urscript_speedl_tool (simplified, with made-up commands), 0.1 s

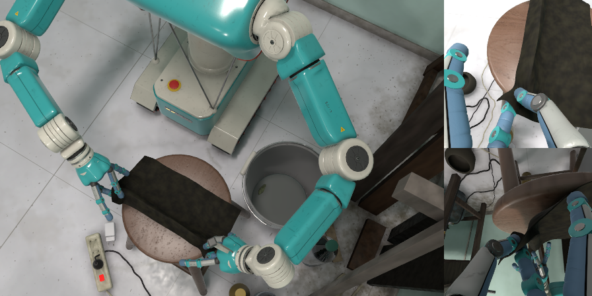R -261 1072 242, 51 71 -50, 86 -47 20, 0, tips 0 -5 125, 77 0 121, 0 3 126, -75 0 122. L -34 1080 109, -66 72 24, -21 -48 85, 0, tips 0 3 125, 78 0 120, 0 -7 128, -78 0 121. Camera 1586, 0 95 32, 100 0 0

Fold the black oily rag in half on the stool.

right: speedl(in_tool([0.000, 0.000, 0.000, 0.00, 0.00, 0.00]), a=5)
right: rq_move(255)
right: set_thumb([0.000, 0.000, 0.000])
right: set_index([0.000, 0.000, 0.000])
right: set_middle([0.000, 0.000, 0.000])
right: set_ring([0.000, 0.000, 0.000])
left: speedl(in_tool([0.000, 0.000, 0.000, 0.00, 0.00, 0.00]), a=5)
left: rq_move(255)
left: set_thumb([0.000, 0.000, 0.000])
left: set_index([0.000, 0.000, 0.000])
left: set_middle([0.000, 0.000, 0.000])
left: set_ring([0.000, 0.000, 0.000])
